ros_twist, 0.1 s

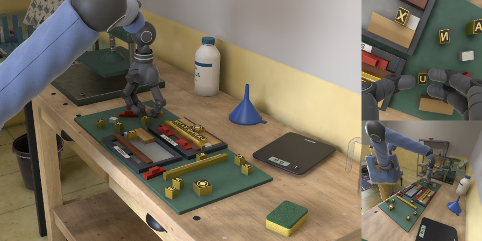R 673 -474 933, -2 0 -100, 17 99 0, 21, tips 0 -23 159, 15 21 161, -15 21 160. Base. Camera -679 -1281 1626, 81 41 -42, 45 -89 1

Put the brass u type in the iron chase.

twist: {linear: {x: 0.010, y: 0.000, z: 0.006}, angular: {x: 0.00, y: 0.00, z: 0.00}}
gripper: {position: 0.021}
thumb: {thumb_x: 0.000, thumb_y: 0.000, thumb_z: 0.000}
index: {index_x: 0.000, index_y: 0.000, index_z: 0.000}
middle: {middle_x: 0.000, middle_y: 0.000, middle_z: 0.000}
cmd_vel: {linear: {x: 0.000, y: 0.000}, angular: {z: 0.00}}
